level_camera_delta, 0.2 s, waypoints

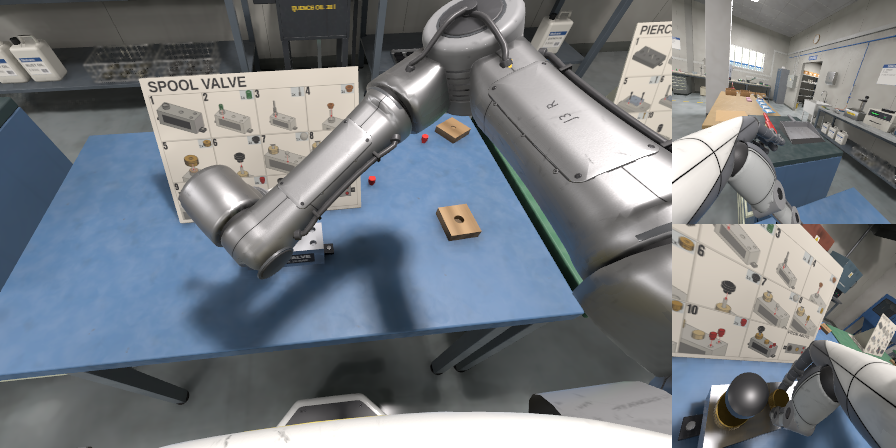R -96 495 341, 0 100 0, 51 0 86, 13, tips 15 29 134, 18 67 135, 7 49 67, -11 46 61. L -545 247 233, -14 66 74, 98 18 3, 104, tips 9 10 133, 25 -112 135, 6 -113 135, -11 -113 131. Base. Head -6 54. Camera 577, 0 81 59, 100 0 0

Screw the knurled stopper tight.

R500500500500498500487t500504499i500495499m500500501r500499500 L500500500500500500500 E501500
